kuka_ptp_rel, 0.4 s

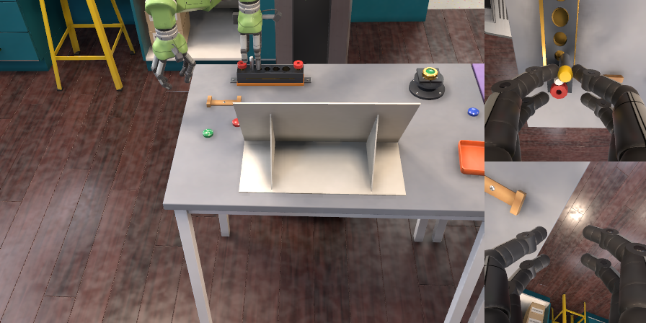R joints 14 4 58 53 114 155 150, 536 -312 960, 0 0 -100, 65 -76 0, 39, tips 18 -27 147, 18 27 147, -18 27 147, -18 -27 146. L joints -45 -6 69 53 112 156 -14, 394 -115 971, 0 0 -100, 99 15 0, 11, tips 18 13 147, 18 -14 147, -18 -27 147, -18 27 146. Torso joints 744. Base. Camera 1777 244 1961, -67 -20 -71, -23 97 -6

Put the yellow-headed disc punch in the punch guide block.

R: GRIP(38.2)
L: PTP_REL {A1 -0.69, A2 -1.04, A3 0.38, A4 0.76, A5 -0.27, A6 0.29, A7 0.42}
L: GRIP(0.0)
